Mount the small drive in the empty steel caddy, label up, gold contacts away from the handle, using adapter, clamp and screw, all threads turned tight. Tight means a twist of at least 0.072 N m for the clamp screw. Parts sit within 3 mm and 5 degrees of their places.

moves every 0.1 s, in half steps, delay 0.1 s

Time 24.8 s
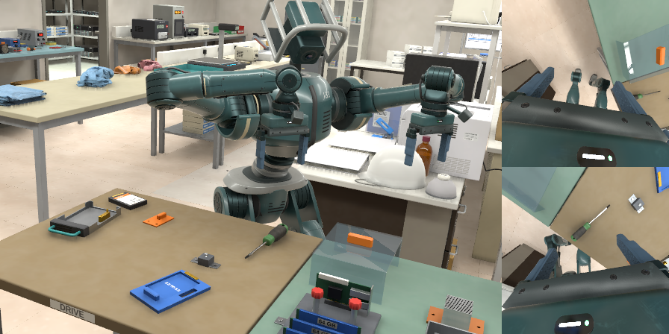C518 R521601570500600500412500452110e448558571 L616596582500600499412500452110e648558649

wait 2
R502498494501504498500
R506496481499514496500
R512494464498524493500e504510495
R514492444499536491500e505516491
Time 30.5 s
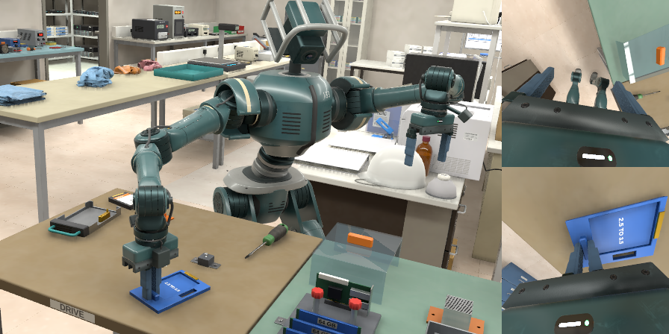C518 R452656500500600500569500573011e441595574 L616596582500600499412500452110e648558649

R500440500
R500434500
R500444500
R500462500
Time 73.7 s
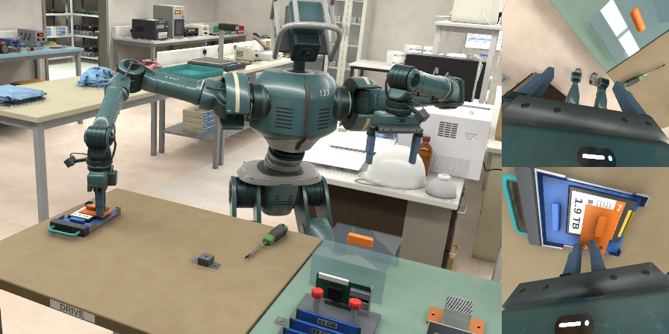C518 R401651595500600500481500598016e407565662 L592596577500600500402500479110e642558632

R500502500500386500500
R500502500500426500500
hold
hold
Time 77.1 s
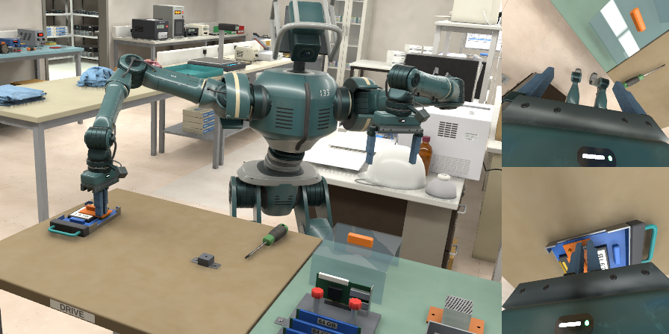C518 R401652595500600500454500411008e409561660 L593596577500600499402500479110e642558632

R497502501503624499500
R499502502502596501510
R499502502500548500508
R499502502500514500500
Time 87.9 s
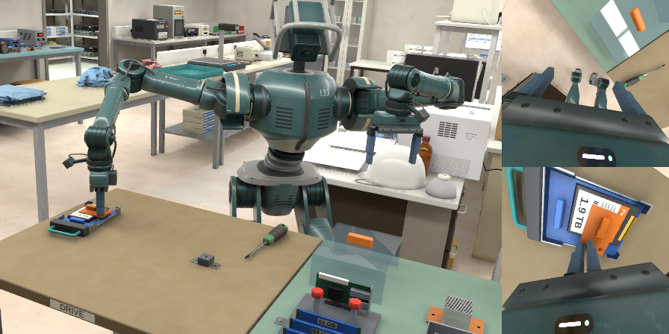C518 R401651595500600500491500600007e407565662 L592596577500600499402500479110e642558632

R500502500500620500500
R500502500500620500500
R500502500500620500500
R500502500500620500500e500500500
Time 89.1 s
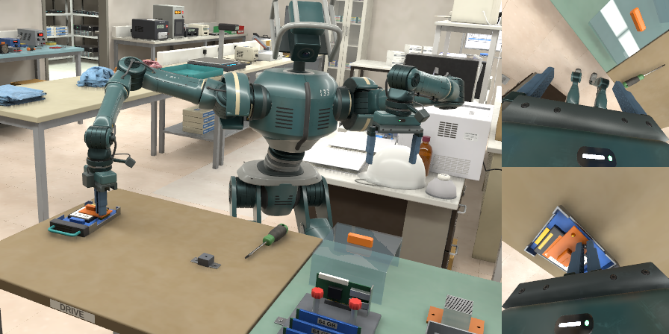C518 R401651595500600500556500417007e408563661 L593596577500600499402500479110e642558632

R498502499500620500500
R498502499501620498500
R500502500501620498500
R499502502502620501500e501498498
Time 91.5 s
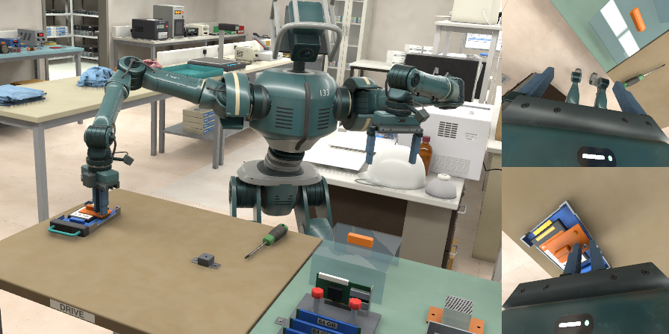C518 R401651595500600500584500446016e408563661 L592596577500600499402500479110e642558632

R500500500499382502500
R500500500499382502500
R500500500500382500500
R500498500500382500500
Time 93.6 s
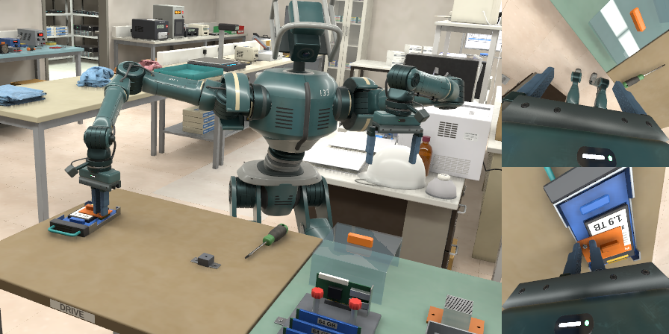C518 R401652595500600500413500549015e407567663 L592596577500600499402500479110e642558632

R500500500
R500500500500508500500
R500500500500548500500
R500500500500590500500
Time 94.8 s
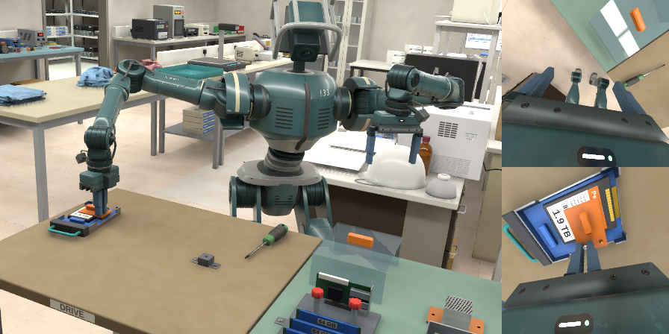C518 R401652595500600500553500585007e407565662 L592596577500600499402500480110e642558632

R501500498500616500500
R501500498500618500500e500500500
R501500498498618499500
R499500497498618499500
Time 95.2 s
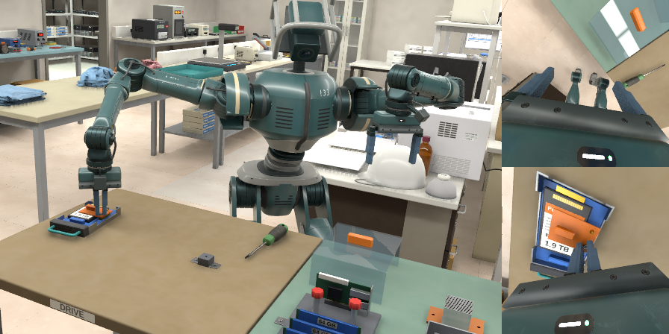C518 R401652595500600501599500516007e408564661 L592596577500600499402500479110e642558632

R499500497500618500500
R498500499500618500500
R498500499500618500500e500498500
R498500499500618500500
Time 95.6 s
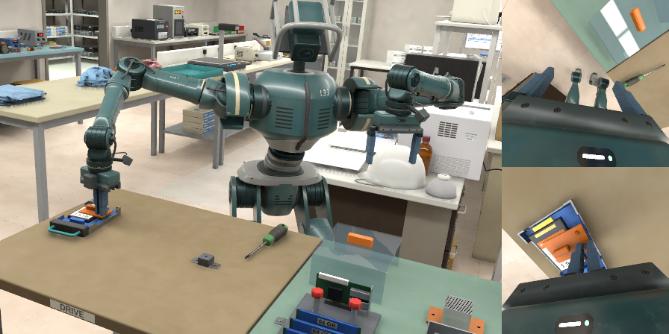C518 R401652595500600500577500436007e408563661 L592596577500600499402500479110e642558632

R498500499500618500500
R498500499500618500500
R497500501500618500500
R497500501500618500500
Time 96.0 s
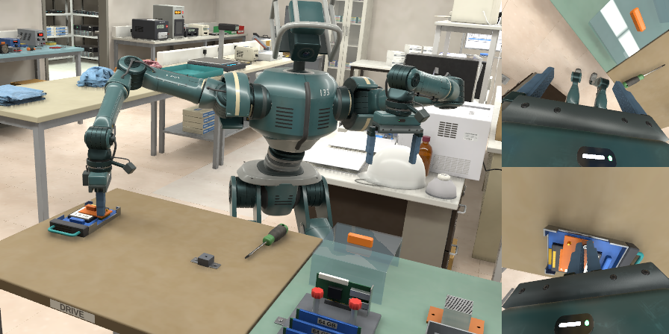C518 R401652595500600500501500400007e408562660 L593596577500600499402500479110e642558632

R497500501502618501500e501500498
R497500501503618499500
R500500500501618498500
R500500500500610500500
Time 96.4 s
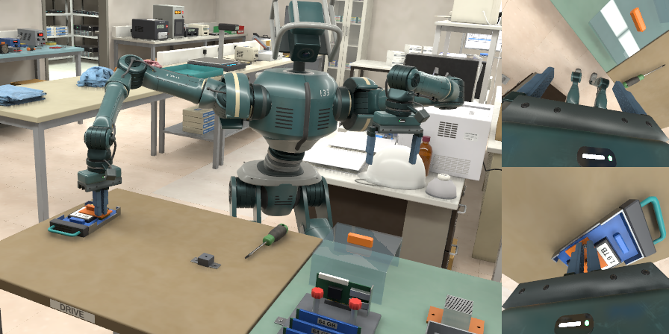C518 R401652595500600500425500434007e408561660 L592596577500600500402500479110e642558632

R500500500500570500500
R500500500500528500510
R500500500500504500509
hold
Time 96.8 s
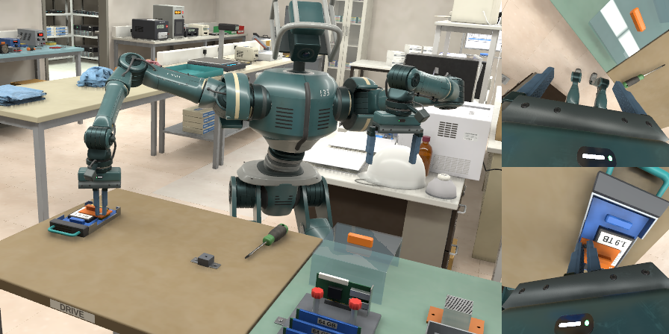C518 R401652595500600500402500480010e409560659 L592596577500600499402500479110e642558632

hold
hold
hold
R503480499500496500500
R510460495499486502500
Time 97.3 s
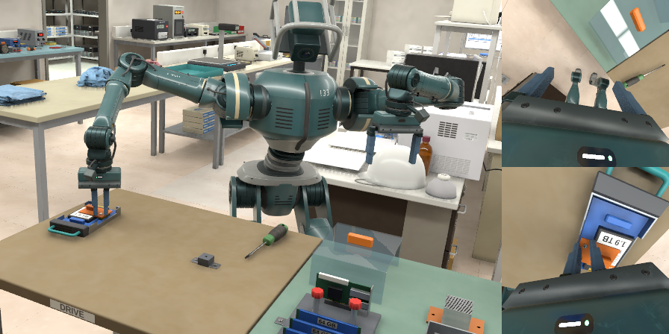C518 R401652595500600500402500480016e409560659 L592596577500600499402500479110e642558632

R532458485497456503500
R554472477494426504539e498504506
R564486470494412506500
R567494469495408509500
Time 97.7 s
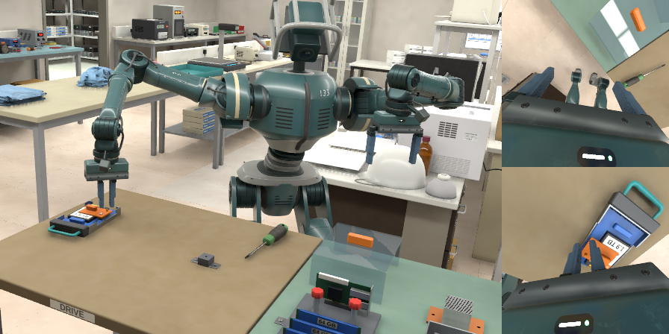C518 R407644592498600498413497452020e409558661 L592596577500600499402500479110e642558632

R567498469496406511500
R567498469496406513500
R567498469496408513500
R566500471498408514500
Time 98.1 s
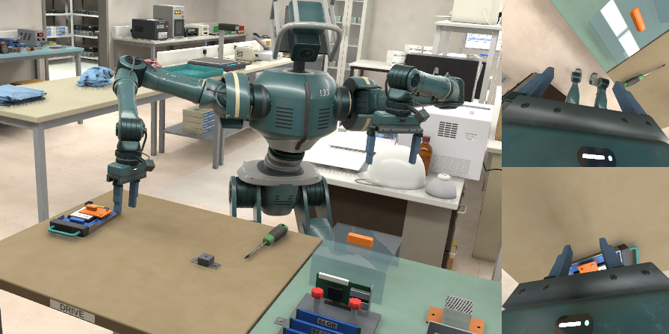C518 R421643586494599492464490407055e408562658 L592596577500600500402500479110e642558632

R566500471499408516500
R566498471501408517500
R568498472500408519500
R569498474502408520500
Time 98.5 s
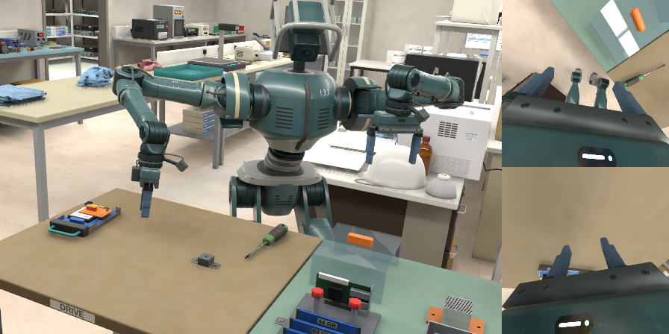C518 R436643579490598486531489406055e408570652 L592596577500600499402500479110e642558632

R568498478501410521500
R569498482503410522500
R569500487505410525500
R571500489504410527500
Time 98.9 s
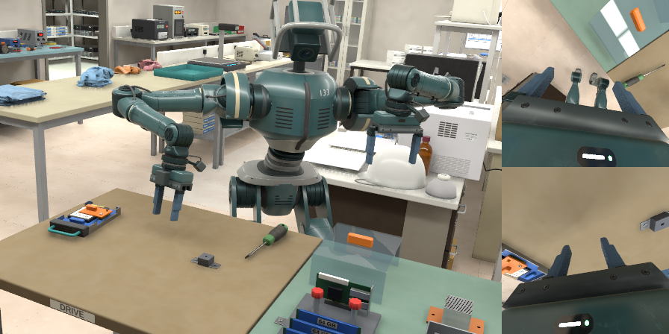C518 R450643575487597480584500446055e409584643 L592596577500600499402500479110e642558632

R571500494506410527500
R575500497508410528500e531550449
R575500501507412530500
R574500505508412532500
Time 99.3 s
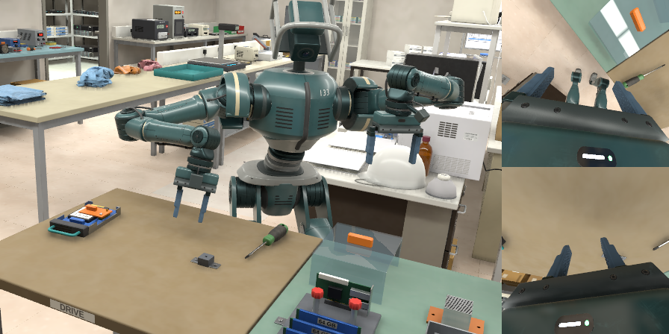C518 R466643573483595474597520510055e415597632 L592596577500600499402500479110e642558632

R575502510510412533500
R576502512510412533500
R579500517512412535500
R579500517512414535500e553492435
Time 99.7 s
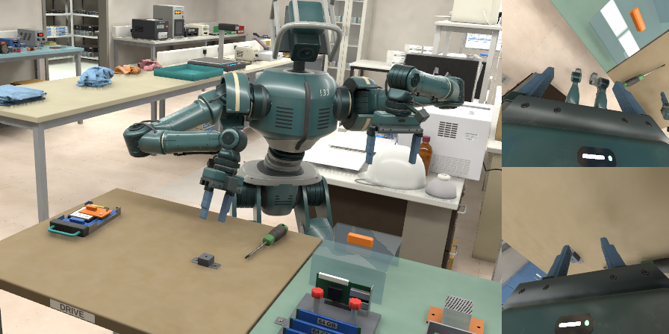C518 R481643575479592468565538566055e425605621 L592596577500600499402500479110e642558632

R579502517513416538500e553464427
R578502519515416538500e560448425
R578502519514416540500e572442427
R578500519516416541500e584426428
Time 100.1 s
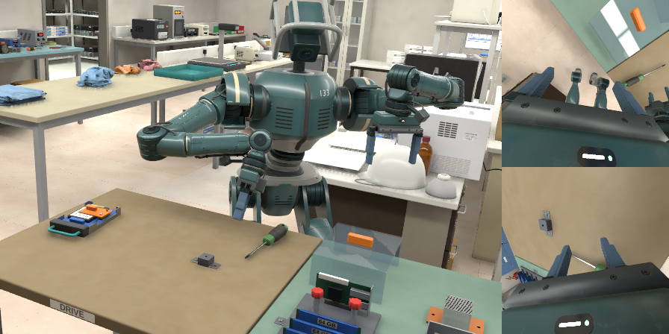C518 R498643579476589462501539592055e437600606 L592596577500600500402500479110e642558632

R578500519517418544500e598416433
R576502518517420544500e605410444
R570508518516428541500e608416459 Le500500500
R560514517515438537500e593450473
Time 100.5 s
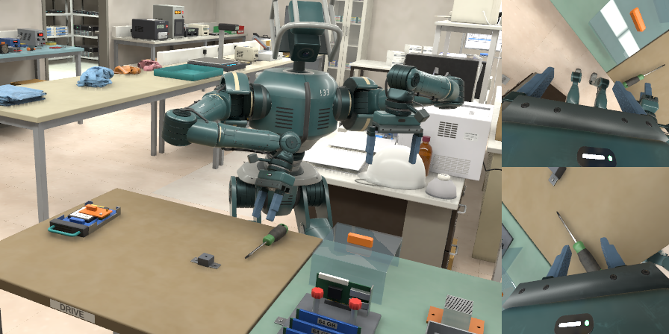C518 R515643583473586457438519576055e458583592 L592596577500600500402500479110e642558632

R539522510512460523500e559488488
R518528504505482510500
R506518502501494503500
hold
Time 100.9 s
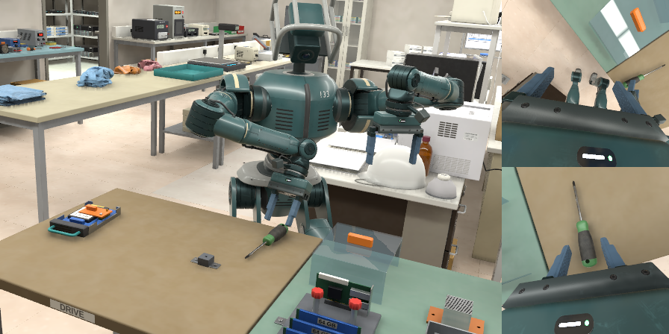C518 R523648585471584454416500554055e472578589 L593596577500600500402500479110e642558632

hold
hold
R498512499
R498522499
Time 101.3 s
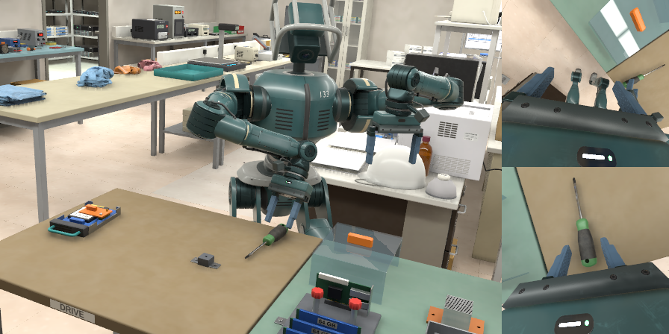C518 R524649585471584454415500553055e472578589 L592596577500600499402500480110e642558632

R500528500
R503526499
R500524500
R500518500
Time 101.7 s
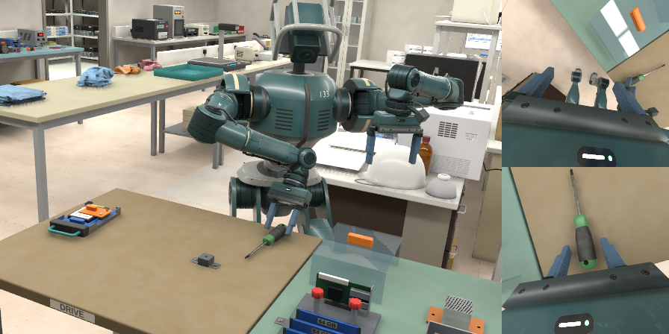C518 R523654585471584454415500553055e473582589 L592596577500600499402500479110e642558632

R500510500
R500504500
hold
R500500500500500500460
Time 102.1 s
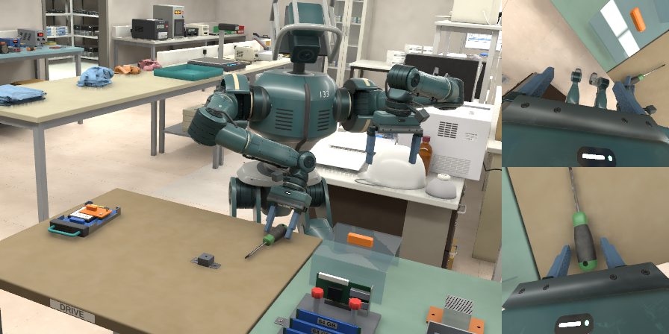C518 R523656585471584454415500553055e474583589 L592596577500600499402500479110e642558632

R500500500500500500460
R500500500500500500460
R500500500500500500460
R500500500500500500467
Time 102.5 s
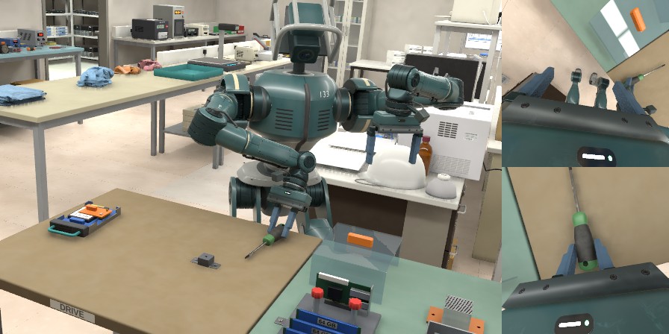C518 R523656585471584454415500553033e474583589 L592596577500600499402500479110e642558632

hold
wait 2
R500478500
R498454499
R496430501500502500500
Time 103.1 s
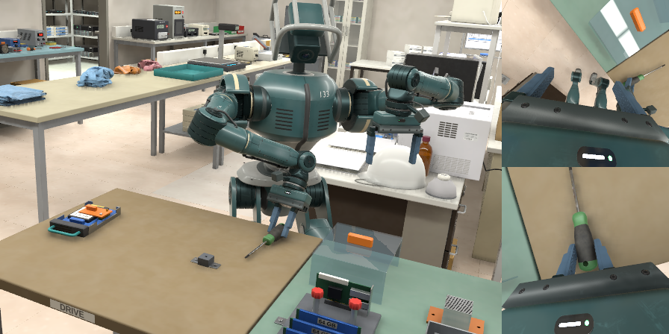C518 R523655585471584454415500553032e473582589 L592596577500600500402500479110e642558632

R491420501503504499500
R468422502508512494500
R442436504514520490500
R425452505519528485500
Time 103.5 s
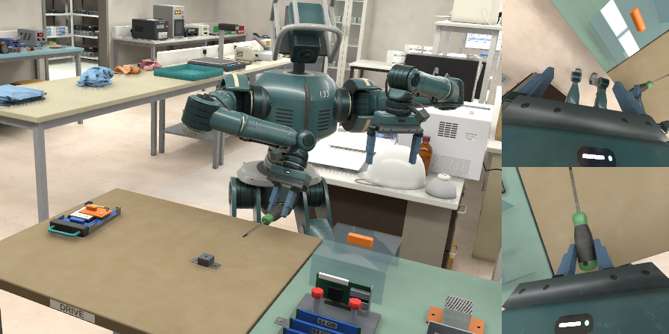C518 R521639586471586458418500557032e466574590 L593596577500600500402500479110e642558632

R418462507521530481500
R416466506521530481500
R416466506519530481500
R418464507518532478500
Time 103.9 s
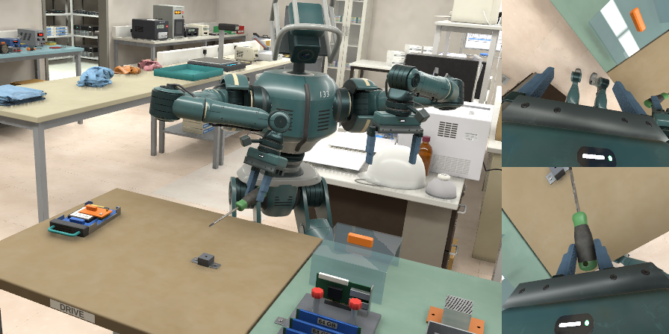C518 R504630587476594477431500572032e443571600 L592596577500600500402500479110e642558632

R418464505516532478500
R418464505516532478500
R418466505514530477500
R418466505512530477500
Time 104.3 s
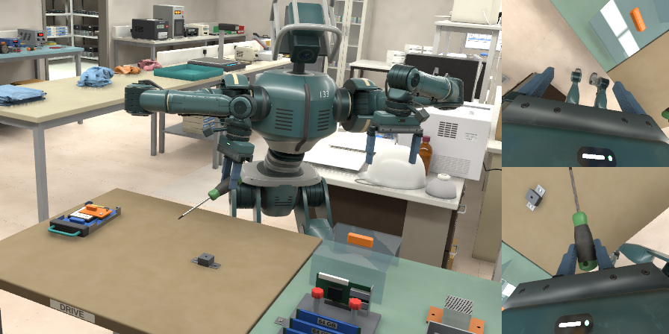C518 R486623588489599493450500587032e423574618 L592596577500600500402500479110e642558632

R418468505511532474500
R418470505511532474500
R420472508509532473500
R420472508507532473500
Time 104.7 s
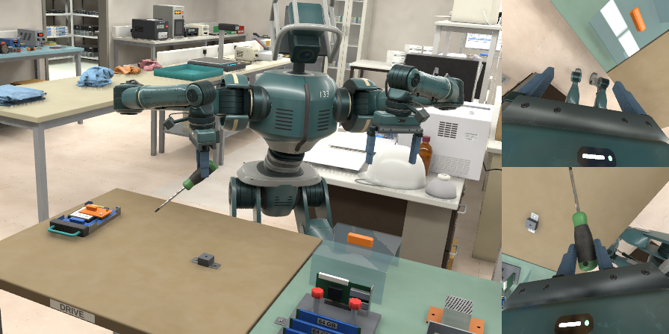C518 R469616589508600502471500596032e411578637 L592596577500600500402500479110e642558632

R420474508505532472500
R418476505503532472500
R418478505501534471500e493528567
R418478507499534470500e495528559
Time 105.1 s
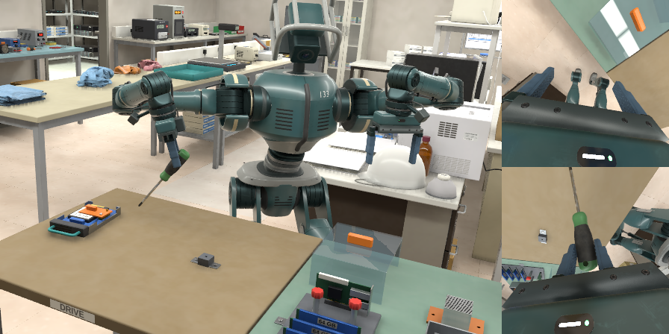C518 R452610591530595502495500600032e407582654 L592596577500600500402500479110e642558632

R420480508497532470500e499528556
R418482507495532471500e501522549
R418484507493534470500e503520549
R418486507491534470500e504522539
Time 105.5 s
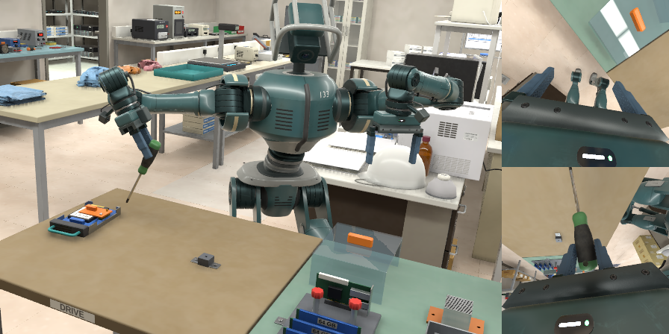C518 R435606592550586490519500598032e406588666 L592596577500600499402500480110e642558632

R416484506490534472500
R415484504488534473500
R415484504485534474500
R421488504485530476500
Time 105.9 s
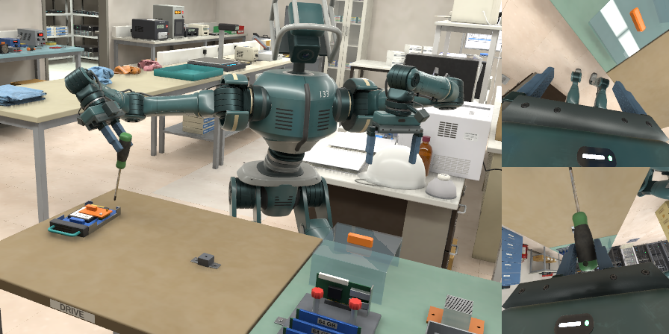C518 R417603593562572470543500590032e407592674 L592596577500600499402500479110e642558632

R431494505488526479500
R457510503492518487500e503516509
R480522502e504516508
R494516500498502499500
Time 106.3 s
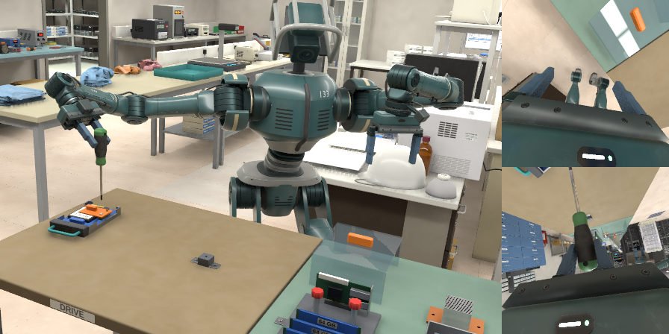C518 R403602594565559452560500580032e408595677 L592596577500600499402500479110e642558632

hold
hold
hold
R502510501
R503518503500498500500
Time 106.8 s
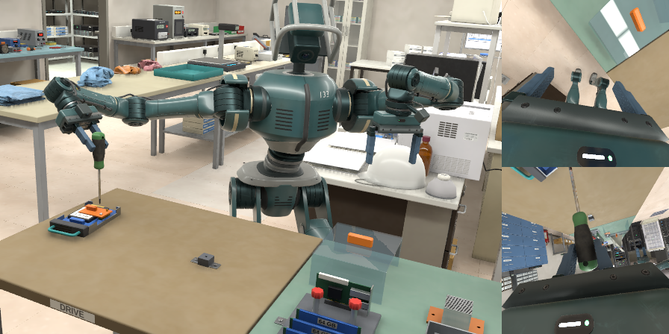C518 R402604594565558451560500580032e408596678 L592596577500600499402500479110e642558632

R503522505
R501520504
R499520502
R499516502
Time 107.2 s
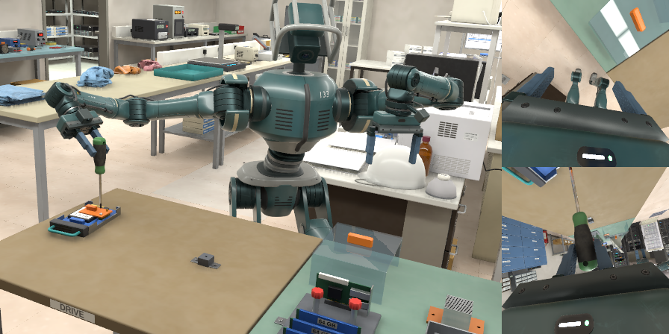C518 R402609595565558451560500580032e409597679 L592596577500600499402500479110e642558632

R500514500
R500512500
R500510500
R499508502
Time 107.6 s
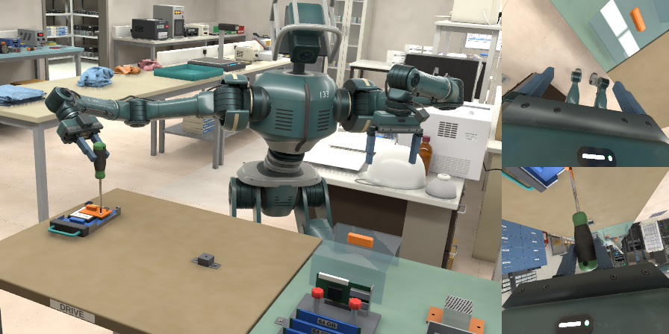C518 R402612595565558451560500580032e409598680 L592596577500600499402500479110e642558632

R499506502500508500500
R500504500502516501500
R498504499502522501500
R498504499503528499500e516522535
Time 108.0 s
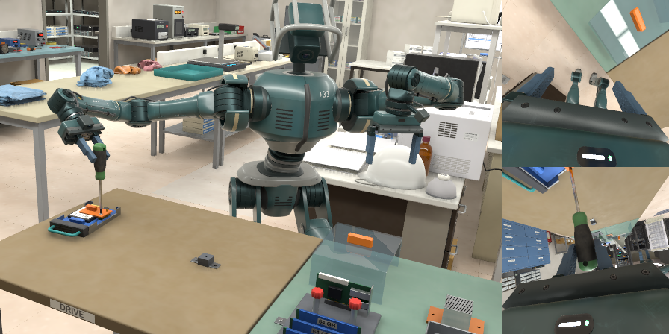C518 R402612595562558447564501577032e410599683 L593596577500600499402500480110e642558632

R498504499501536498500
R498504499502540501500
R496504499502542501500
R496504499502542501500
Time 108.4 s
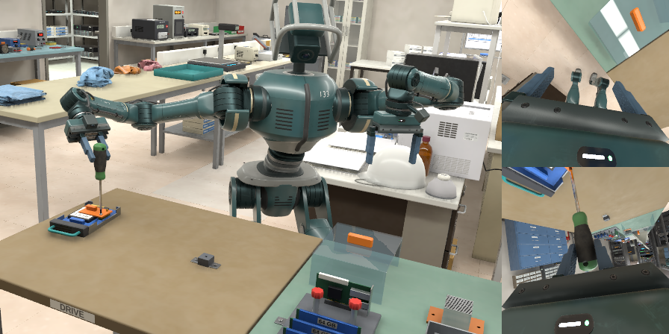C518 R402612595548557434580501560032e413603691 L592596577500600499402500480110e642558632

R496504501502540501500
R496504501502534501500
R496504501502528501500
R496504501502522501500
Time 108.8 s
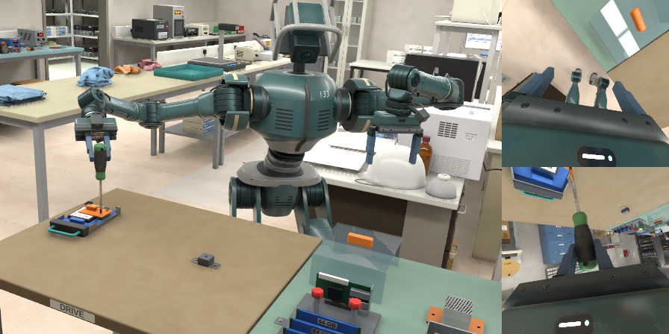C518 R402612594530557423593501536032e417603700 L593596577500600499402500479110e642558632

R496504501502514501500
hold
R496498499502500501500
R498492499502496501500e495502490
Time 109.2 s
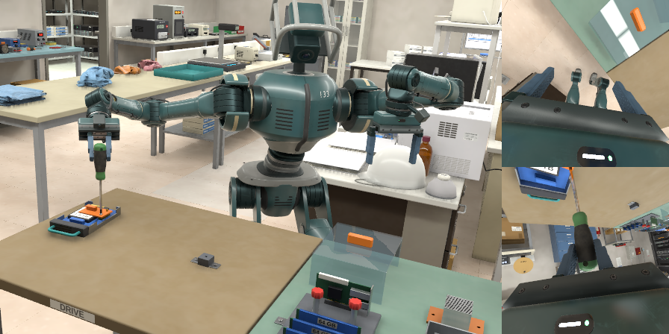C518 R402612594523557421596500528032e419603703 L593596577500600499402500479110e642558632

R497478501
R499468502499496502500
R502468501
R503472499
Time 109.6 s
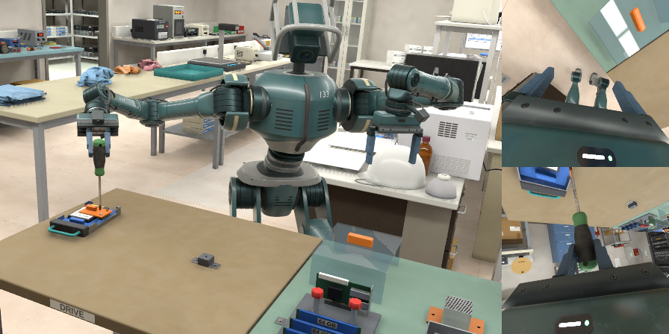C518 R402609594524558422595501530032e418602701 L592596577500600499402500479110e642558632

R501482498
hold
hold
hold
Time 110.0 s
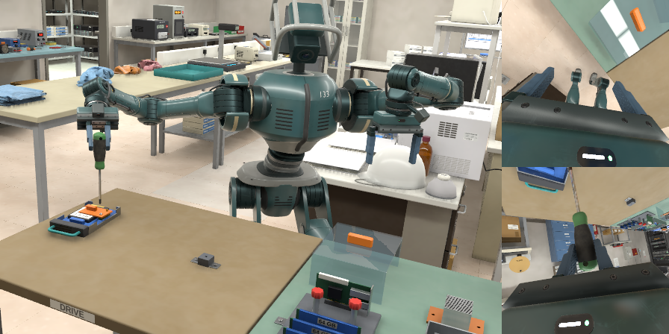C518 R402605594525558422595501531032e417600700 L592596577500600499402500479110e642558632

R509486499504496501500
R524474497508490502500
R551482493517474507500
R575500491524462510500e474474456
